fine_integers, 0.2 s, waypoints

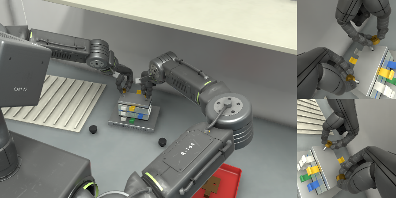R 611 -51 941, 3 3 -100, 76 65 4, 9, tips 13 27 105, 20 49 106, 5 48 105, -8 36 47, -19 35 43. L 615 39 928, 0 0 -100, -94 34 0, 11, tips 13 -27 105, 20 -50 105, 5 -51 105, -9 -36 47, -18 -35 43. Base. Camera -169 -349 1575, 74 27 -62, 38 -92 4
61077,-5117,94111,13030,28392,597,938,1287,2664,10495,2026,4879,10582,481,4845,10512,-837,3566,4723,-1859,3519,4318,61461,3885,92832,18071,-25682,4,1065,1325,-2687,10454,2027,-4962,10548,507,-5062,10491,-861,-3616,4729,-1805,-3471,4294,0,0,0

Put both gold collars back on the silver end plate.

62837,-4465,92921,13196,28284,706,0,1410,4113,10049,1838,4125,10292,458,4259,10227,-843,3580,4702,-1809,3437,4374,61464,3857,92866,17959,-25734,-6,0,1315,-3669,10180,1966,-4669,10456,496,-4609,10315,-801,-3490,4756,-1771,-3468,4294,70,22,-1
